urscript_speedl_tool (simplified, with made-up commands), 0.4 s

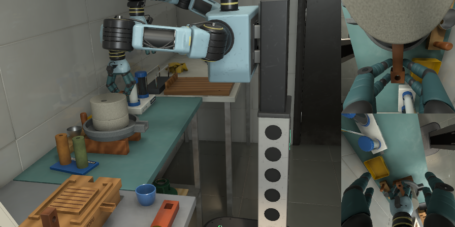R -148 260 1522, -5 100 -6, 81 0 -59, 110, tips 19 -63 131, 19 63 131, -19 63 131, -19 -63 131. L -218 401 1408, 0 100 0, -96 -1 27, 14, tips 19 14 131, 19 -16 131, -19 -21 131, -19 19 131. Base. Camera 1367, -2 33 94, 100 7 0

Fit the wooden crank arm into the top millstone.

right: speedl(in_tool([0.000, 0.000, 0.000, 0.00, 0.00, 0.00]), a=5)
right: rq_move(4)
right: set_thumb([0.000, 0.000, 0.000])
right: set_index([0.000, 0.000, 0.000])
right: set_middle([0.000, 0.000, 0.000])
right: set_ring([0.000, 0.000, 0.000])
left: speedl(in_tool([0.042, -0.002, 0.000, -0.01, 0.02, 0.02]), a=5)
left: rq_move(254)
left: set_thumb([0.000, 0.000, 0.000])
left: set_index([0.000, 0.000, 0.000])
left: set_middle([0.000, 0.000, 0.000])
left: set_ring([0.000, 0.000, 0.000])
set_base([0.000, 0.000, 0.000])
